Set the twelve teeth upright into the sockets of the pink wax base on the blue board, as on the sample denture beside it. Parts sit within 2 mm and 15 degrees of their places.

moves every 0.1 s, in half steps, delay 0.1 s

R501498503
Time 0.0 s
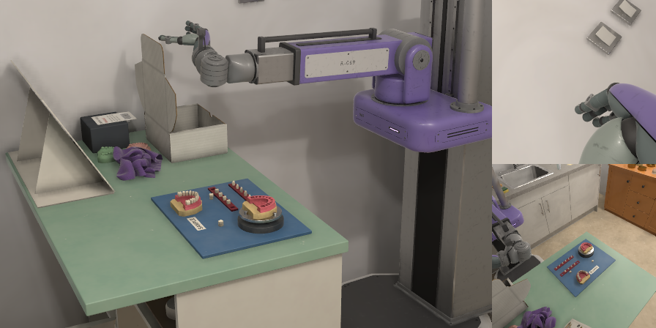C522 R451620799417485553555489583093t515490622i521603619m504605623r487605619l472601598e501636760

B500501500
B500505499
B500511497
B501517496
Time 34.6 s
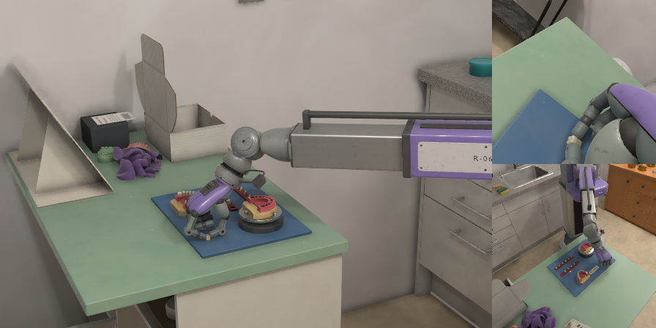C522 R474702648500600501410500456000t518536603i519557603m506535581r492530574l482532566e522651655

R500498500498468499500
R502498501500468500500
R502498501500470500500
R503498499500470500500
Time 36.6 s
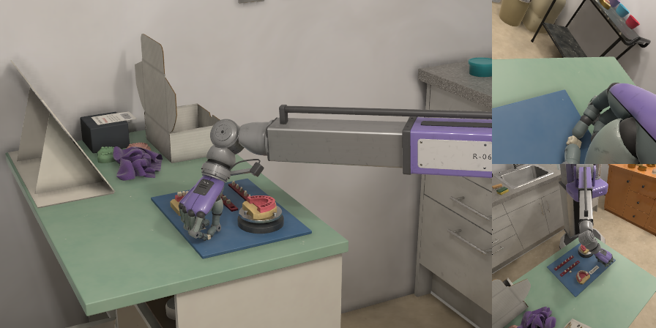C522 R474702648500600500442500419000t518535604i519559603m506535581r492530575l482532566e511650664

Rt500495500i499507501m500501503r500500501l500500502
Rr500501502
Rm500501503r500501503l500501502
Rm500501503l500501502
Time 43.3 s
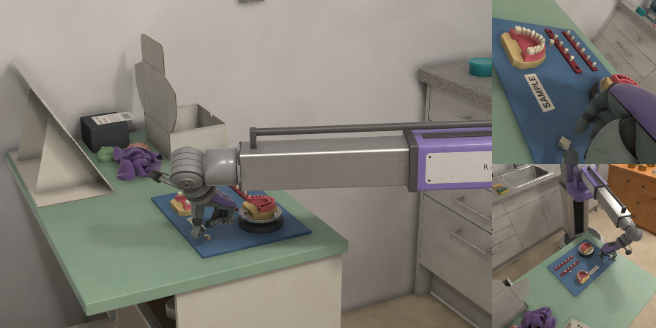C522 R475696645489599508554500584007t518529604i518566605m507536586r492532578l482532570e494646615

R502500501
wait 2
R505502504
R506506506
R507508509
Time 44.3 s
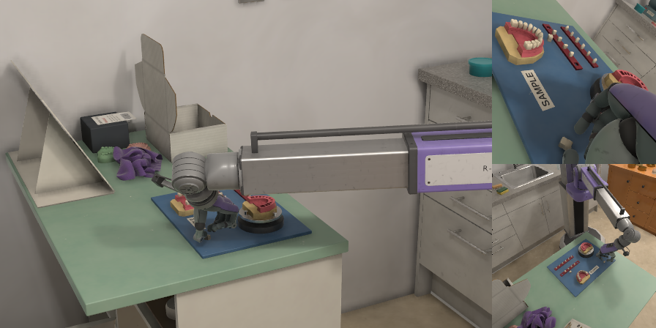C522 R476700647489599508555500584007t518529604i518566605m507536586r492532578l482532570e495650617

R502508501
hold
hold
hold
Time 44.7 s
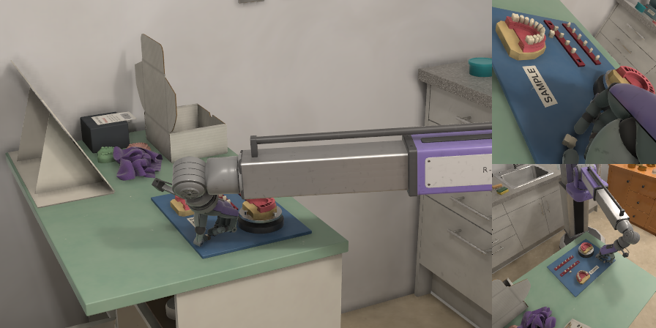C522 R476702647489599508555500584007t518529604i518566605m507536586r492532578l482532570e495651617

hold
R502500501499500502500
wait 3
R502500501
hold
R502500501
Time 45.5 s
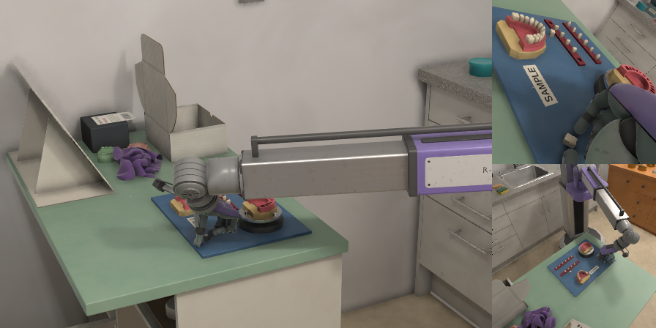C522 R476702647488599507555500584007t518529604i518566605m507536586r492532578l482532570e495651617

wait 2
Rt500503500i501496499
Rt500505500i501495499
hold
Ri500495499
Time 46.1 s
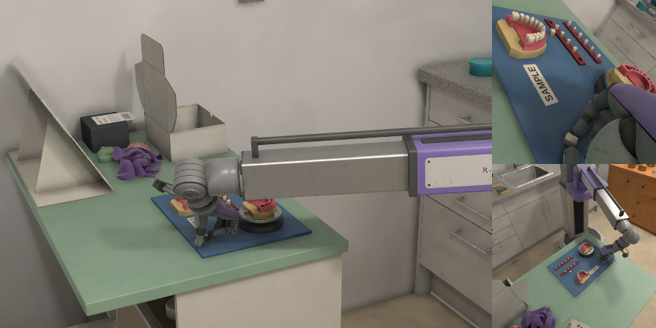C522 R476702647488599507555500584001t518533604i519562604m507536586r492532578l482532570e495652617

Rt500502500i501495499
hold
Rt500503500i501496499
Rt500499500i500499500
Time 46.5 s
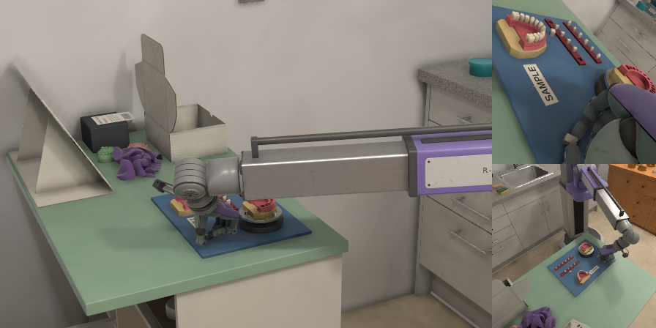C522 R476702647488599507555500584000t518535604i519557604m507536586r492532578l482532570e495652617

Rt500501499i500498499m500499498r500499497l501500498
Rm500498496r500499496l501499497
Rt500503499i500497499m500498496r500499496l501499496
Rm500498496r500499496l501499496
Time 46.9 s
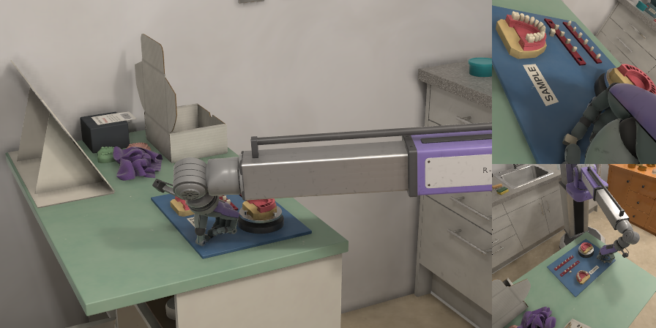C522 R476702647488599507555500584000t517536604i519556604m507535583r492531575l482531567e495652617

Rm500499496r500499496
R502500501i501497498r500499496
Rm500500497
hold
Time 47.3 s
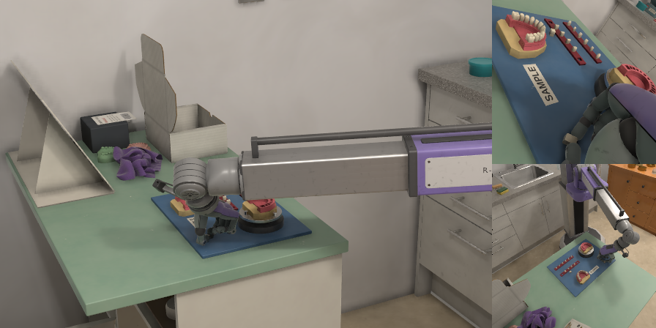C522 R476702647488599507555500584000t517536604i519556604m507534580r492530572l483531564e495652617

hold
hold
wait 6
R502496501
R502492501
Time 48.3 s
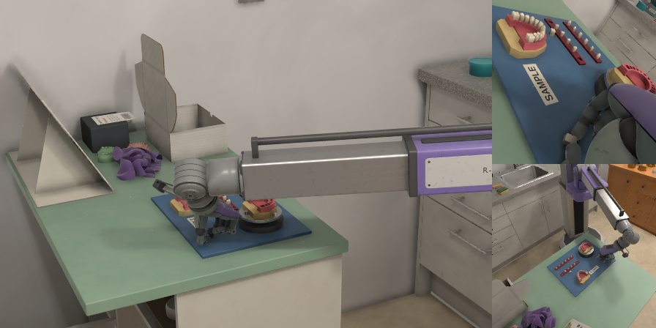C522 R476702647488599507555500584000t517536604i520556604m507534578r492530571l483531564e495652617

R501490503
R501488503
R502488501
R502488501
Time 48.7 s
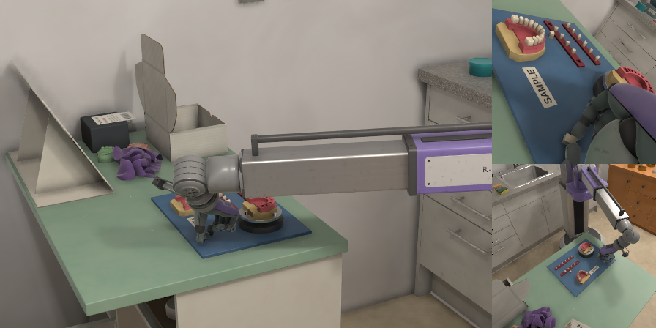C522 R476701647488599507555500584000t517536604i520556604m507534578r492530571l483531564e495651617

R502490501
R502494501
hold
hold
R502492501501496498500
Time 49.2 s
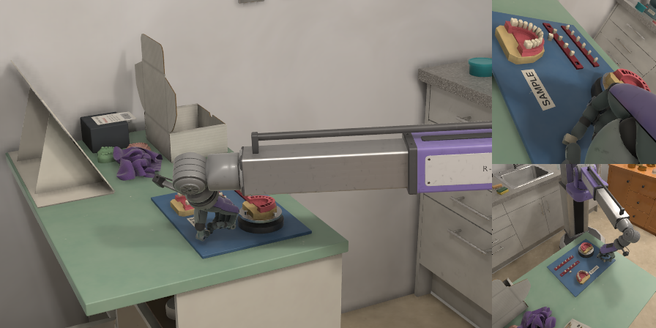C522 R476700647488599507555500584000t517536604i520556604m507534578r492530571l483531564e495649617

R502488501499494497500
R502488501496488494500
R502490501494484492500
R502492501495478490500
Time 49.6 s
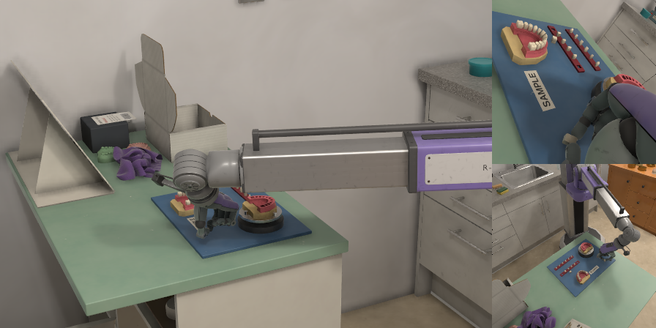C522 R476698647492600505548500588000t517536604i520556604m507534578r492530571l483531564e495647617

R500492500493476489500
R500494500494472487500
R502494501494472485500
R503494499495472483500
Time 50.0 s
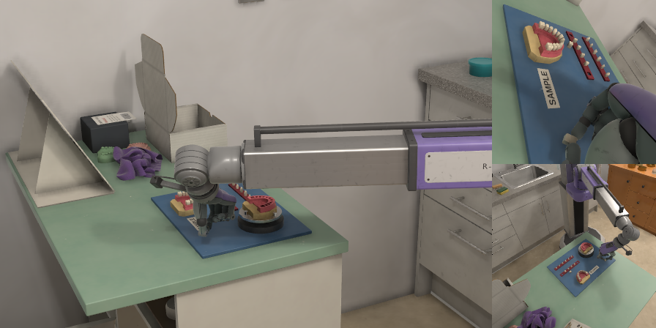C522 R476697647501600500531500595000t517536604i520556604m507534578r492530571l483531564e496646618

R501494498497470484500
R501496498496470486500
R501496498496472486500
R503496499499472485500
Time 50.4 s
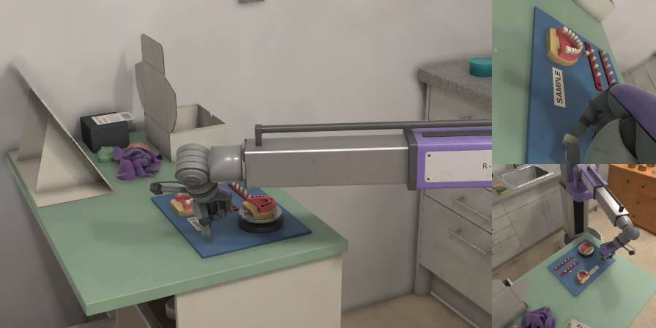C522 R476696646511599498513500599000t517536604i520556604m507534578r492530571l483531564e496646618

R501496496500470483500
R501496496501470485500
R501496496501470485500t501501499
R503498497501472484500
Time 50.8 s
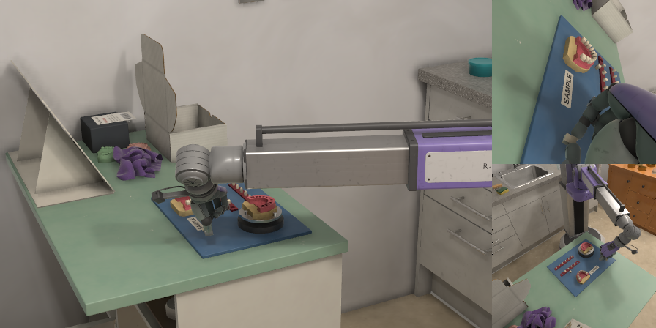C522 R477696645523597503489500599000t518536604i520556604m507534578r492530571l483531564e497646616

R501498496503472484500
R501498496503472484500
R501498496503470484500
R502498494505470485500
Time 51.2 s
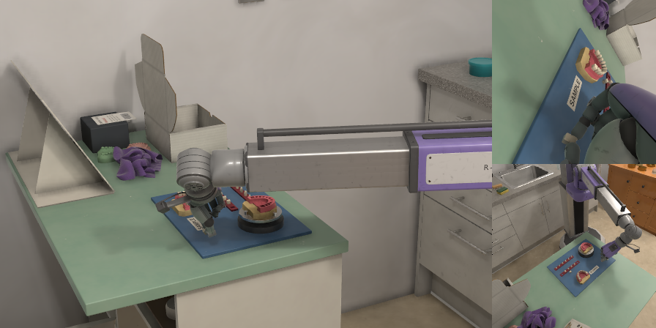C522 R477696645534594511469500595000t518536604i520556604m507534578r492530571l483531564e498647613

R502498494506472487500
R504498495506472487500
R504498495507470486500
R504498495509470486500
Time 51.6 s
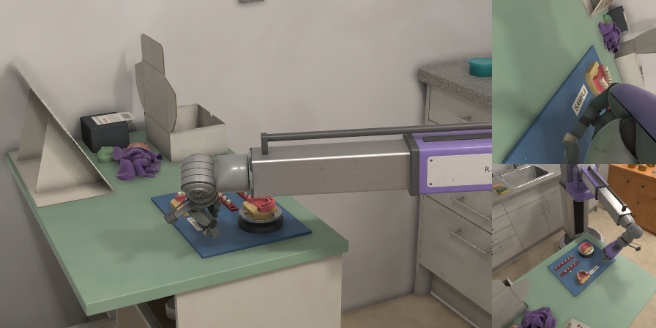C522 R478696644539589523450500587000t518536604i520556604m507534578r492530571l483531564e500648610

R502498494508472488500
R502500494508472488500
R504500495510470489500
R504500495510470489500
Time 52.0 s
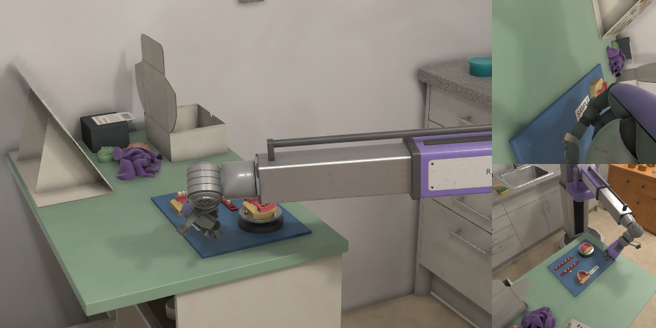C522 R478696643541583537433500574000t518536604i520556604m507534578r492530571l483531564e503650607

R505498493512472489500
R504500495512472489500
R506500496512470489500
R506500496513470492500
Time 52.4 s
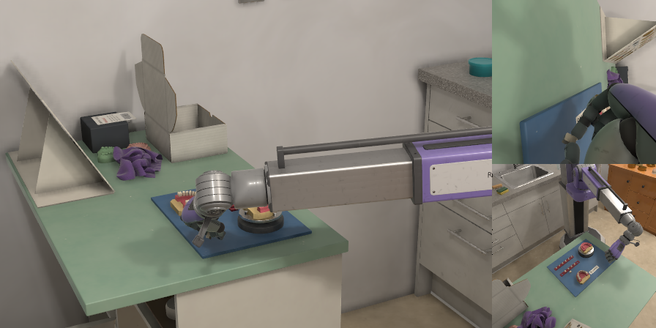C522 R478696643539577550421500561000t518536604i520556604m507534578r492530571l483531564e507652604

R506500494513472492500
R506500496511476493500
R505500498510480495500
R503502499508482496500
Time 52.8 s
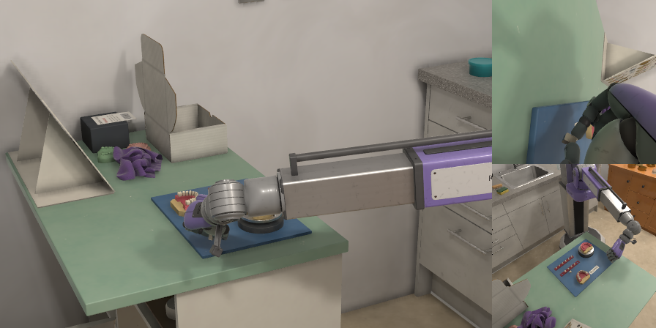C522 R478696642532570564411500545000t518536604i520556604m507534578r492530571l483531564e513655601

R503502499508486496500
R503500499514492496500
R501500498519498494500
R499502497523500493500
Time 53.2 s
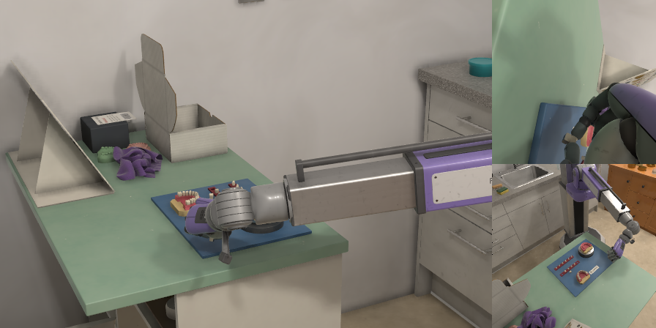C522 R479696642529563572407499537000t518536604i520556604m507534578r492530571l483531564e516658600

R497502497523500493500
R499502497523502493500
R499502497524502491500
R501502498524500491500
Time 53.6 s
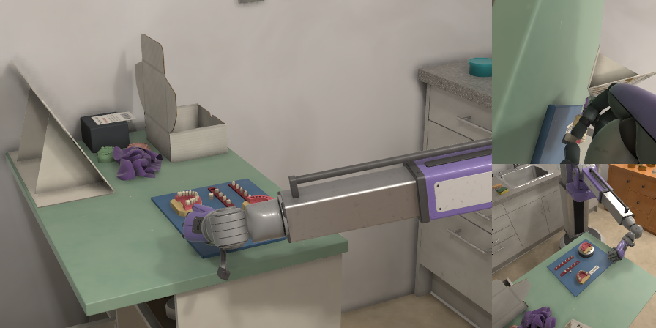C522 R478696641533547582408498538000t518536604i520556604m507534578r492530571l483531564e513666594

R499502497523500493500
R499502497523500493500
R499502497522500493500
R502504501515500494500
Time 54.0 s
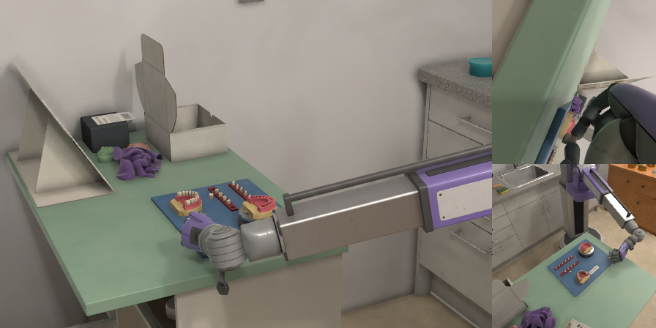C522 R477697641534531589407496537000t518536604i520556604m507534578r492530571l483531564e511673590

R502506501
R502506501
R502504501
hold
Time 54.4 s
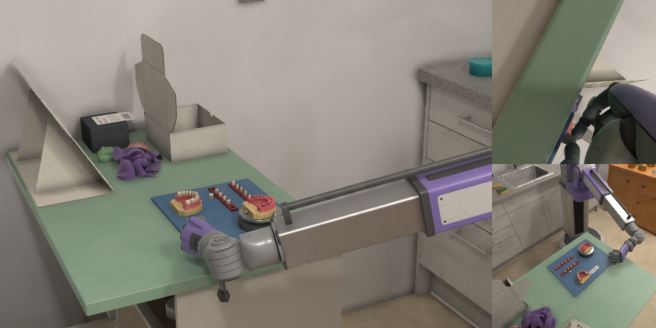C522 R477698641535528589407496537000t518536604i520556604m507534578r492530571l483531564e511676590

hold
hold
hold
R501500503
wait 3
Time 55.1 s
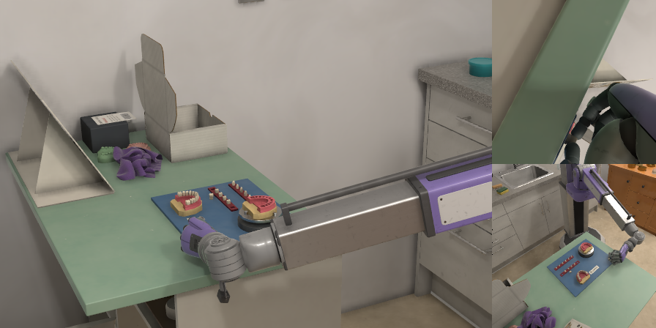C522 R477698641535528589407496537000t518536604i520556604m507534578r492530571l483531564e511676590

R502500501
hold
hold
hold
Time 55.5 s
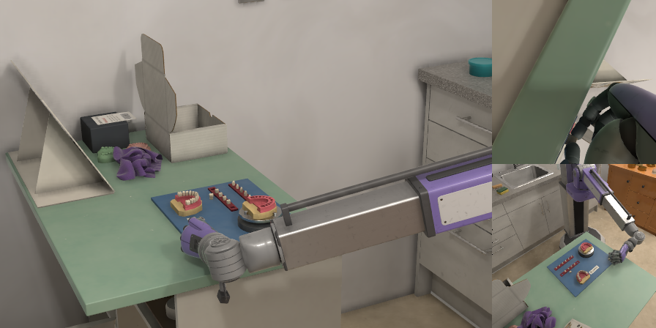C522 R477698641535528589407496537000t518536604i520556604m507534578r492530571l483531564e511676590

hold
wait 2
R503500503
hold
R501500503
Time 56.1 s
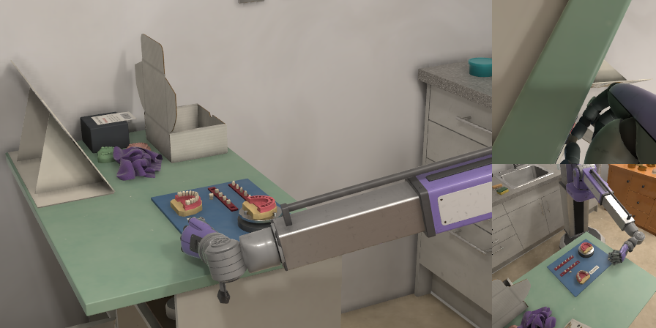C522 R478698641535528589407496537000t518536604i520557604m507534578r492530571l483531564e511676590

hold
hold
hold
Ri500499499r500500499
Rt500499500i500499500r500500499
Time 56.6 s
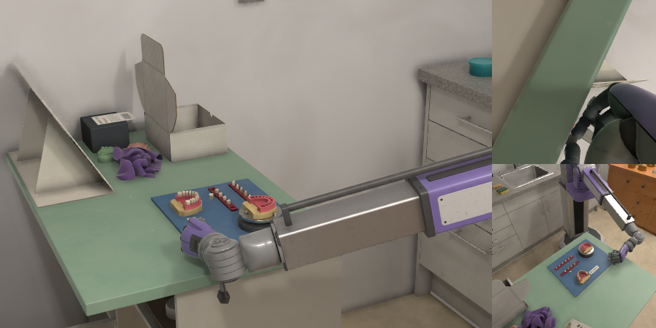C522 R477699641535528589407496537000t518536604i520557604m507534578r492530571l483531564e511676590

Ri500501500r499500500
Rr499500500
Rt500499500i500501500r500500499
Rt500498500i500501500r501500500
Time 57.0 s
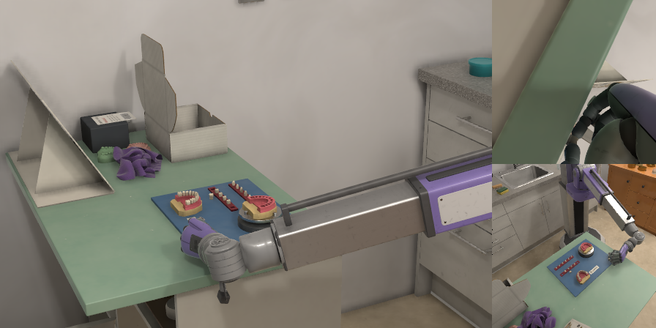C522 R477699641535528589407496537000t518535604i519558604m507534578r492530572l482531564e511676590

Rt500494500i499505501m500500501
Rt500491501i498510502m500501504r500501503l500501502
Rt500494500i499508501m500502506r499501503l500501505
Rt500499500i499504500m500501503r499501503l500501505
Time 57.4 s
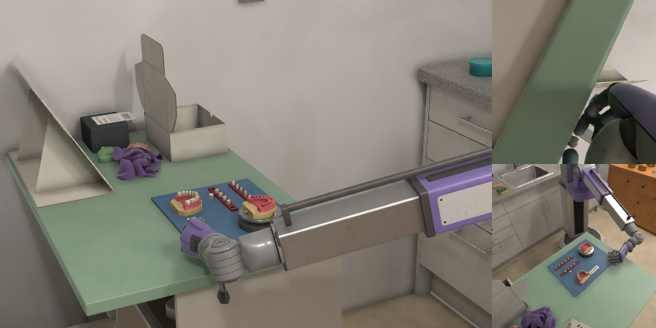C522 R477699641535528589407496537008t518527604i518566605m507535582r492530574l482531566e511676590

Rm500501503r499501503
Rm500501503l500501502
Rr500500501l500501502
Rm499501502r500500501
hold
Rl500500501
Rm500500501
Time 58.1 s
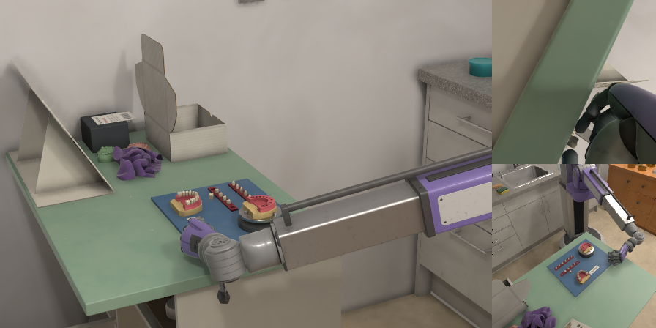C522 R477699641535528589407496537008t518529604i518567605m506536587r491531578l482532570e511676590

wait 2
R502490501
R502482501
R502478501
R502480501
R502478501
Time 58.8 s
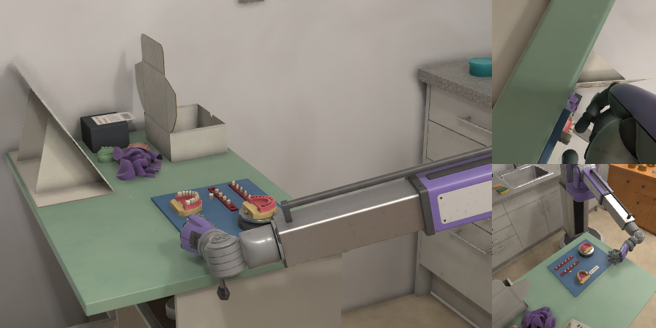C522 R477696641535528589407496537008t518529604i518567605m506536587r491531578l482532570e511674590

R501478503497500501500
R503482503485500506500
R505490504473500510500
R505492504466500512500
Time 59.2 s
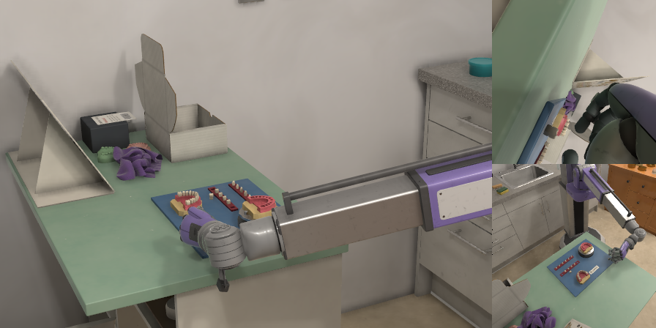C522 R477693641534532588407497537008t518529604i518567605m506536587r491531578l482532570e511669591

R505490504464500513500
R503492503464500513500
R504492506464500513500
R504492506464500513500
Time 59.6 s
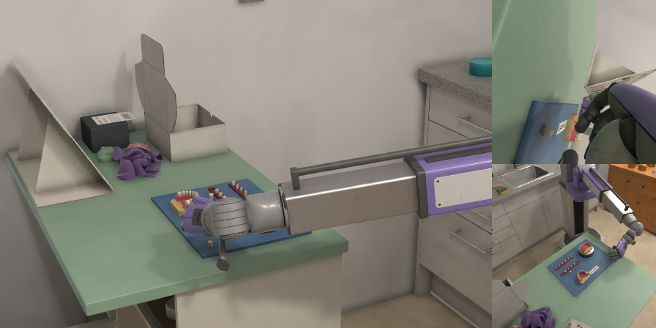C522 R478692641531555577407498538008t518529604i518567605m506536587r491531578l482532570e514659596

R504492506464498513500
R504494506466498514500
R506492506468500512500
R505494504478500507500
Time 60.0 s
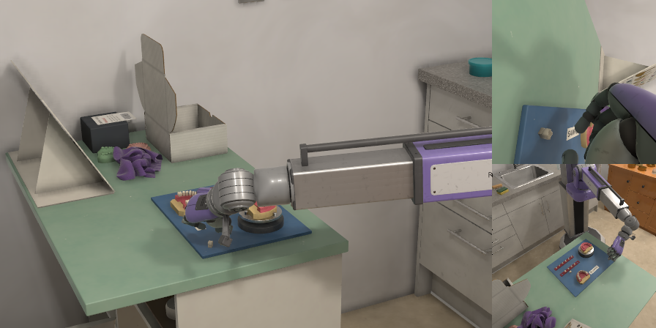C522 R478692642524575561407500537008t518529604i518567605m506536587r491531578l482532570e518650604

hold
R502498501497500501500
hold
hold
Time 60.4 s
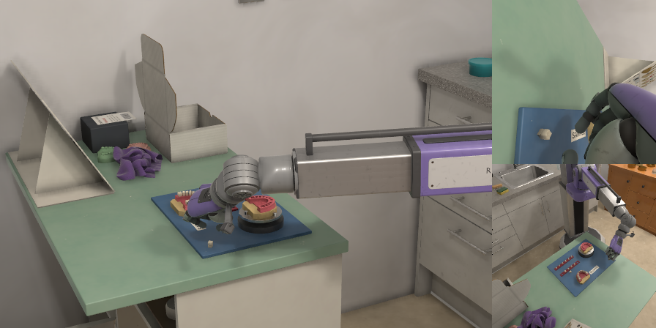C522 R479692642522582553407500538008t518529604i518567605m506536587r491531578l482532570e520647608

Rt500499501i500501502
Rt500494507i498509510
Rt502481515i498522514
Rt499470516i498529511
Rt499471511i500524505
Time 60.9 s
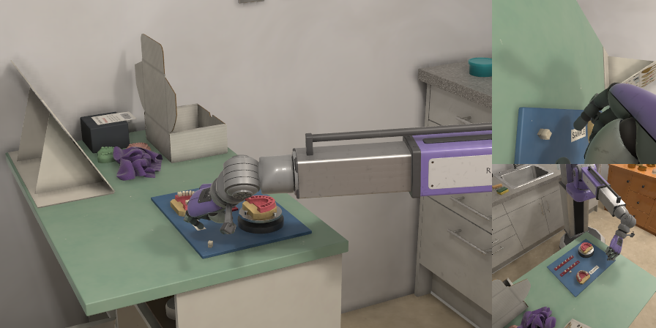C522 R479692642522582553407500538035t519512618i515588619m506536587r491531578l482532570e520647608

Rt498479504
Rt498489501i500507499
Rt498495500
hold
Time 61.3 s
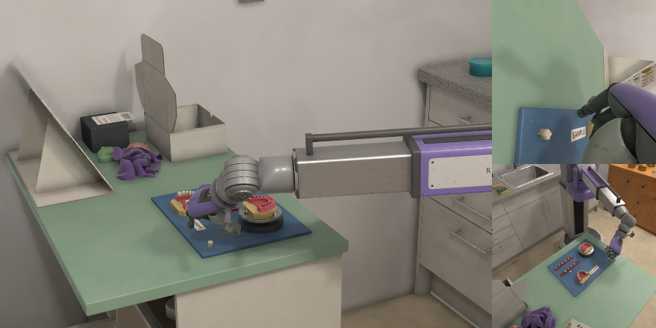C522 R479692642522582553407500538065t515490622i515603619m506536587r491531578l482532570e520647608

Rt499503499i500496501
Rt500507500i500493502
Rt500510500i500491503
Rt500511500i500493502
Rt500511500i500493502
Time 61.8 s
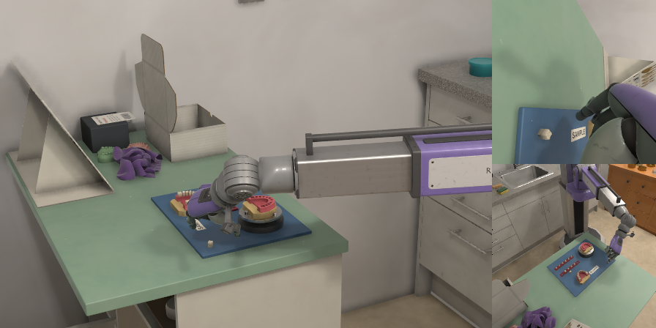C522 R479692642522582553407500538053t515498622i516595621m506536587r491531578l482532570e520647608

Rt500511500i500492502
Rt499510500i499490501
Rt499508500i499489501
Rt500506499i500489500
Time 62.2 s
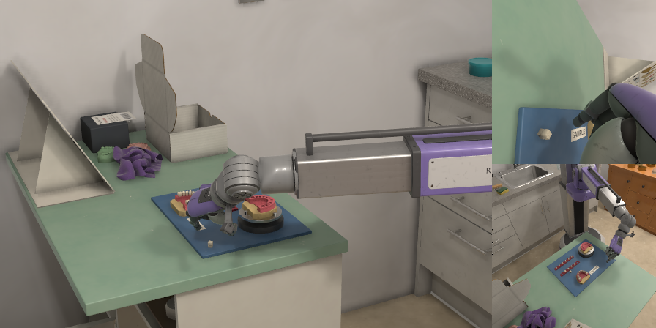C522 R479692642522582553407500538033t515512622i515583623m506536587r491531578l482532570e520647608

Rt500504500i500489500
Rt500504500i500491500
Rt500505500i500491500
Rt500507500i500495500
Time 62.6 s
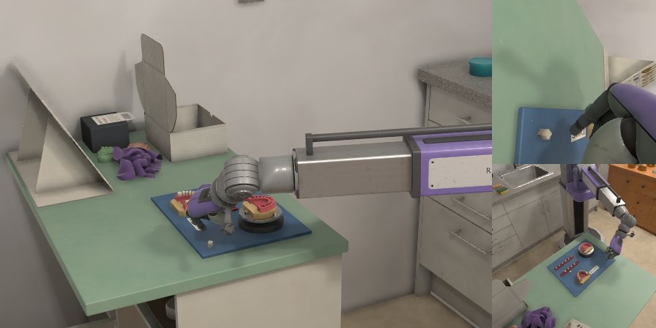C522 R479692642522582553407500538022t515517622i515572623m506536587r491531578l482532570e520647608

Rt500508500i500494500
Rt500508500
Rt500500499i500498500
Rt501504499i501493499m500500498r500499498l501500499
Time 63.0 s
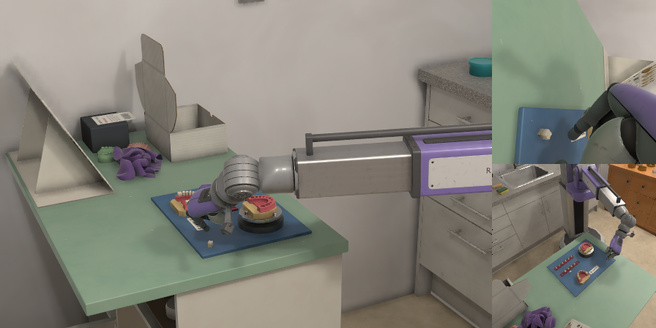C522 R479692642522582553407500538010t515526622i515565623m506536587r491531578l482532570e520647608

Rt500501500i500499500m500501500r500500499l500500501
Rt500504500m500500501
Rt500504500m500500501
Rt500503500
Ri500501500
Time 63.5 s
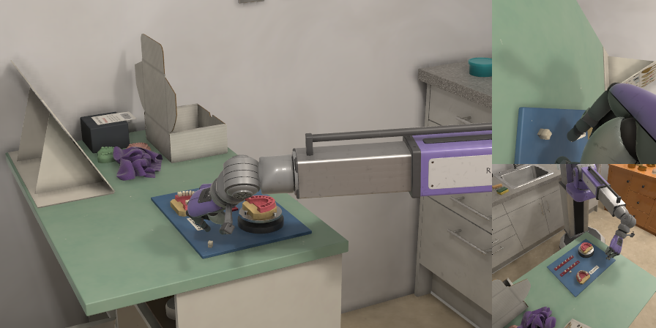C522 R479692642522582553407500538006t515529622i515564622m506536587r491531578l481532571e520647608

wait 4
R502498501500496500500
R502498501500492500500
R502498501500486500500
R503498499500480500500
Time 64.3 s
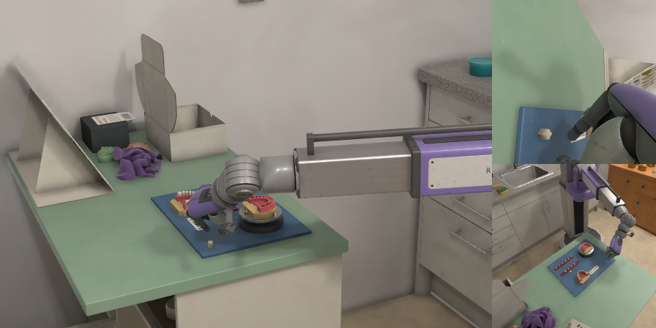C522 R478692642520582554406500534006t515530622i516565623m506536587r491531578l481532571e522647608

R503496499499474502500
R504496499499470502500
R504498499500466500500
R504498499500464500500
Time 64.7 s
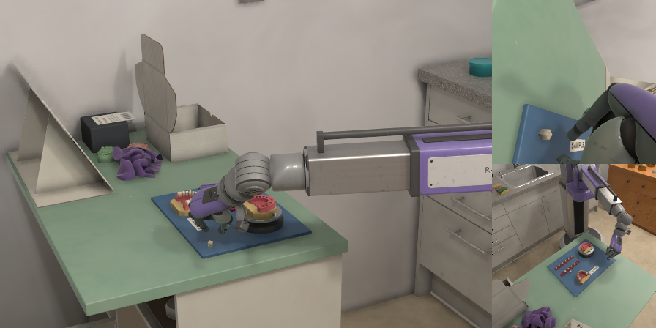C522 R478692641509582557401500516006t515530622i516565623m506536587r491531578l481532571e528647612

R503498499500462500500
R503498499499460502500
R504498499497460501500
R504498499497460501500
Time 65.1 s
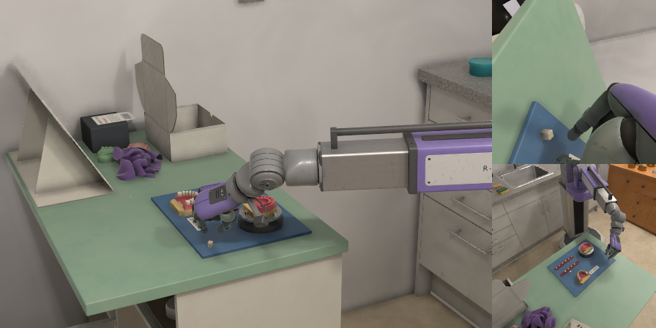C522 R478692641495582558400500492006t515530622i516565623m506536587r491531578l481532571e533647616

R504498499500460500500
R504500499500460500500
R503498499500460500500
R502498501500460500500
